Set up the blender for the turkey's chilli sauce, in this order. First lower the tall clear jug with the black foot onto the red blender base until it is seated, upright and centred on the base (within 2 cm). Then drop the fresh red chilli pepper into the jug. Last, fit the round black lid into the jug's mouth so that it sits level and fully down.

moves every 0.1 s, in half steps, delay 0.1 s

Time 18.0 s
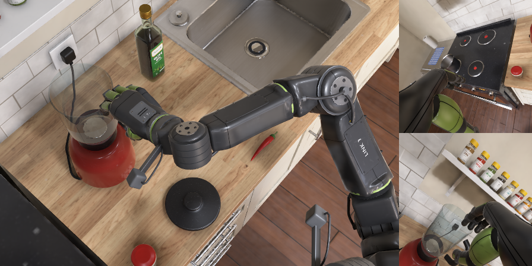C563 R463720367467589531434455560047t515516624i521577626m504578625r487578621l472580609e563700375 L523711282500600500600500506096t515512623i521394624m504394625r487393622l472396602e559689211

hold
R503496497
hold
Rt500497500i499504500m500496498r500499500
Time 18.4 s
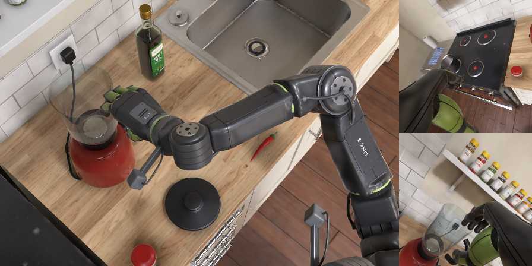C563 R463720367467589531434455560047t515516624i521577626m504578625r487578621l472580609e563700375 L522711282500600500600500506096t515512623i521394624m504394625r487393622l472396602e559689211

Rt500489501i498514501m501480487r500487496l501494500
Rt500479500i496521500m501472472r502468477l504474492
Rt500476499i495522498m502472458r502465458l507459471
Rt500482498i496514497m501486464r499477455l505467456
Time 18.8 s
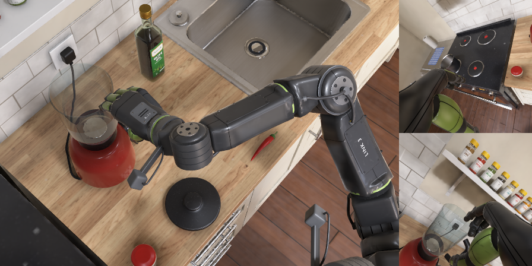C563 R463720367467589531434455560058t515501625i519595627m505553604r491553607l475562606e563700375 L523711282500600500600500506096t515512623i521394624m504394625r487393622l472396602e559689211

Rm501495482r500494471l502486461
Rm501498493r502500487l501498481
Rm500500497r501500495
R506498498t500505501i500495501m500500497r501500497l501501497
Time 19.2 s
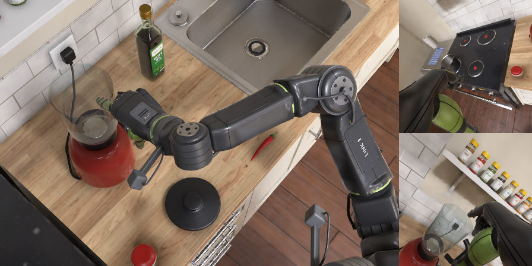C563 R463720367467589531434455560071t515488623i515605624m506543577r490540569l479538563e563700375 L523711282500600500600500506096t515512623i521394624m504394625r487393622l472396602e559689211

R513504501499500498500t500516501i500489501l500501497
R522512505498500499500t500516501i500487501
R538524513495502497500t500513500i500487500
R557536520495500495500t500512500i500487500
